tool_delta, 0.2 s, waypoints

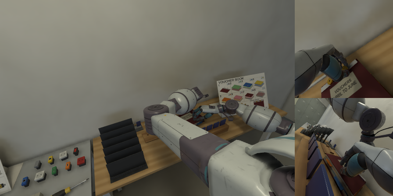R 300 755 799, -57 81 14, -79 -58 18, 5, tips 21 46 153, 33 71 155, 9 72 154. L 250 756 916, -2 100 -1, 33 0 -94, 12, tips 27 -41 153, 35 -75 155, 8 -71 153. Base. Camera 822, -6 55 83, 99 10 0

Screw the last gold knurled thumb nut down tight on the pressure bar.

R500496507500500500514t499486502i501500501m500500500 L502500502500501505488t492474490i496519493m500508497
